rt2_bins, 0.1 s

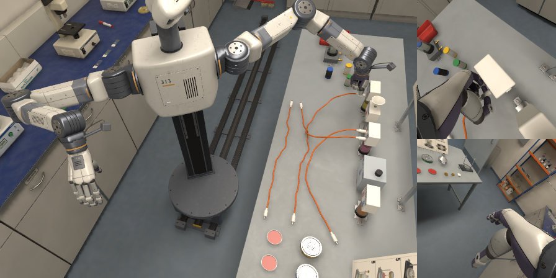R 421 -327 1116, 0 0 -100, 100 0 0, 96, tips 15 -12 123, 21 106 124, 4 106 125, -13 107 122, -28 104 102. L 112 796 894, 39 -17 -90, 70 -58 41, 2, tips 18 -35 106, 20 -58 107, 6 -45 62, -10 -43 56, -22 -42 51. Base. Camera 973 7 1928, -62 5 -78, 20 97 -10

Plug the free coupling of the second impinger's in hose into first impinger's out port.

0 128 128 128 128 128 128 0 128 128 128 128 128 128 128 128 128 128 128 128 128 128 128 128 129 128 128 128 128 255 128 128 128 128 128 128 128 128 128 128 128 128 128 128 128 128 128 128
